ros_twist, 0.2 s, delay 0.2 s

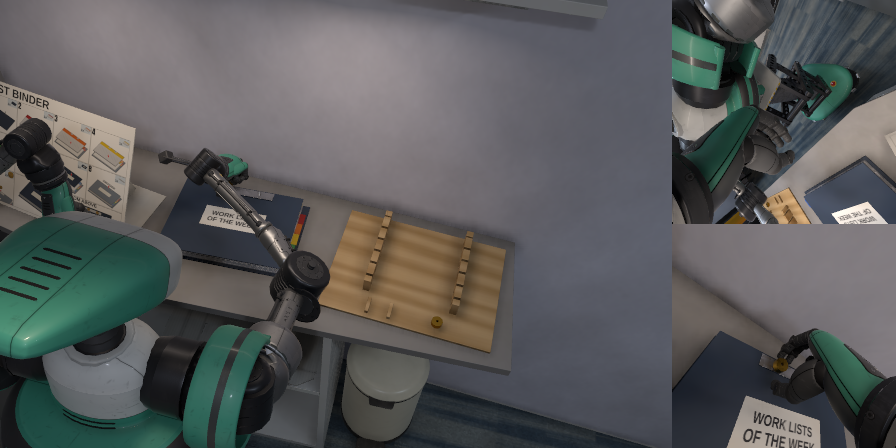R 637 40 916, 6 -1 -100, 100 -6 6, 35, tips 15 24 124, 24 73 126, 6 73 126, -10 41 66, -21 39 59. L 301 167 1099, 38 -43 -82, 91 2 41, 12, tips 15 -33 124, 21 -60 125, 4 -60 125, -12 -61 122, -27 -63 109. Base. Camera -311 -416 2050, 62 12 -77, 24 -97 5

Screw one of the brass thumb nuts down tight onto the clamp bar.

right_twist: {linear: {x: 0.094, y: 0.025, z: -0.004}, angular: {x: 0.00, y: 0.00, z: 0.00}}
right_gripper: {position: 0.031}
right_thumb: {thumb_x: 0.000, thumb_y: 0.000, thumb_z: 0.000}
right_index: {index_x: 0.001, index_y: -0.006, index_z: -0.002}
right_middle: {middle_x: 0.000, middle_y: 0.007, middle_z: -0.003}
right_ring: {ring_x: 0.000, ring_y: 0.000, ring_z: 0.000}
right_little: {little_x: 0.000, little_y: 0.000, little_z: 0.000}
left_twist: {linear: {x: 0.000, y: 0.000, z: 0.000}, angular: {x: 0.00, y: 0.00, z: 0.00}}
left_gripper: {position: 0.012}
left_thumb: {thumb_x: 0.000, thumb_y: 0.000, thumb_z: 0.000}
left_index: {index_x: 0.000, index_y: 0.000, index_z: 0.000}
left_middle: {middle_x: 0.000, middle_y: 0.000, middle_z: 0.000}
left_ring: {ring_x: 0.000, ring_y: 0.000, ring_z: 0.000}
left_little: {little_x: 0.000, little_y: 0.000, little_z: 0.000}
cmd_vel: {linear: {x: 0.000, y: 0.000}, angular: {z: 0.00}}
